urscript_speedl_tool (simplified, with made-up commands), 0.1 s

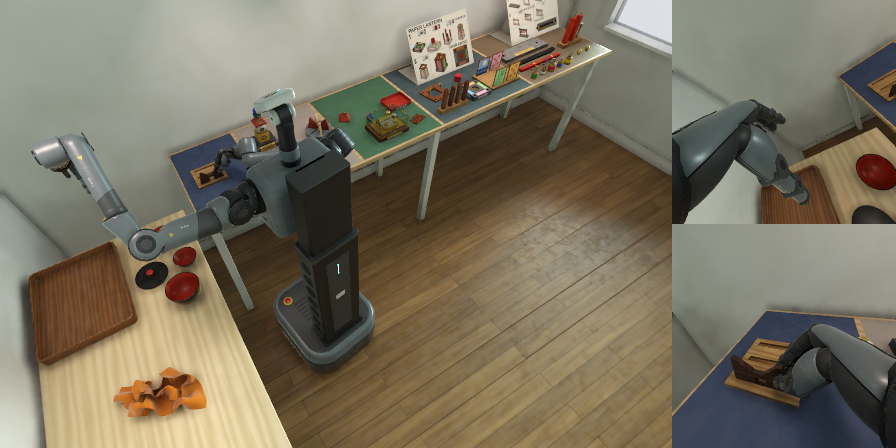R -610 1243 1355, -55 77 -33, -51 1 86, 3, tips 16 35 124, 24 55 125, 6 55 124, -13 41 66. L -877 883 933, 0 100 0, 62 0 -78, 96, tips 17 13 122, 29 -106 123, 6 -107 125, -18 -107 121. Base. Camera 1300, -4 78 63, 100 5 0

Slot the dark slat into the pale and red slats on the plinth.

right: speedl(in_tool([0.000, 0.000, 0.000, 0.00, 0.00, 0.00]), a=5)
right: rq_move(255)
right: set_thumb([0.010, 0.040, -0.027])
right: set_index([-0.005, -0.023, -0.011])
right: set_middle([0.000, -0.026, -0.012])
right: set_ring([0.000, 0.000, 0.000])
left: speedl(in_tool([0.000, 0.000, 0.000, 0.00, 0.00, 0.00]), a=5)
left: rq_move(0)
left: set_thumb([0.000, 0.000, 0.000])
left: set_index([0.000, 0.000, 0.000])
left: set_middle([0.000, 0.000, 0.000])
left: set_ring([0.000, 0.000, 0.000])
set_base([0.000, 0.000, 0.00])
